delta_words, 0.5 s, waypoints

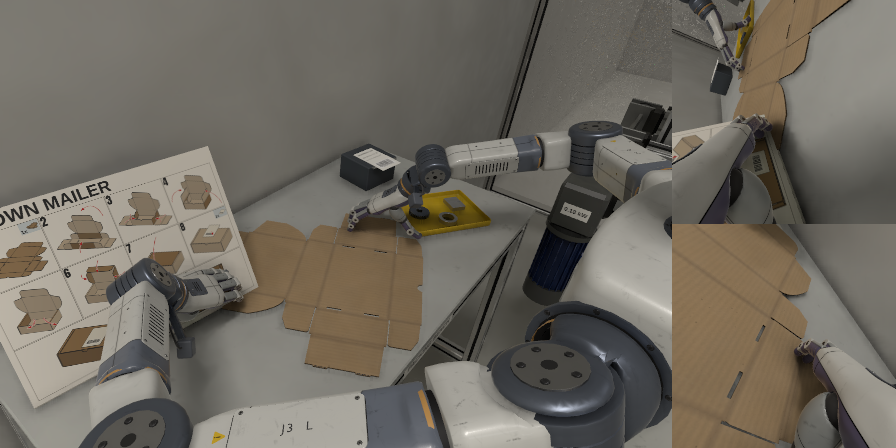R 160 665 911, 13 99 2, -95 12 30, 96, tips 15 -36 106, 22 128 108, 4 127 109, -13 131 105, -30 124 84. L -214 664 615, -27 91 31, -74 0 -67, 96, tips 14 36 106, 21 -130 107, 3 -130 108, -11 -134 102, -31 -125 83. Base. Camera 675, 4 57 82, 100 -7 0

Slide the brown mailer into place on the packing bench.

R left 25 up 5 away 24 tipnear 3 ccw 5 tipright 1t500500500i500501499m502500501r500500500l500500499 L left 8 down 3 away 2 tipnear 1 ccw 3t500500500i500500500m501500500r488513508l500500501 B500500500
